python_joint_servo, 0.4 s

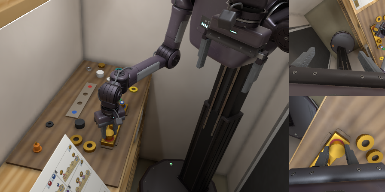R joints 5 -1 -12 84 -26 -89 -51, 456 -109 65, 0 0 -100, 100 -3 0, 38. L joints 166 47 -132 126 -83 48 164, 354 230 532, 0 0 -100, 19 -98 0, 110. Torso joints 935. Base. Camera 786 507 809, -49 -62 -61, -83 54 11
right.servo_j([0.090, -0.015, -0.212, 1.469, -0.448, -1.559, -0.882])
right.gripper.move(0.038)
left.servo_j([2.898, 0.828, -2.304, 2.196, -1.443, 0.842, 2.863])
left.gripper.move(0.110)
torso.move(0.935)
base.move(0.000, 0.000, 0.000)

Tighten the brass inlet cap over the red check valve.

right.servo_j([0.067, -0.022, -0.283, 1.492, -0.021, -1.562, -0.335])
right.gripper.move(0.027)
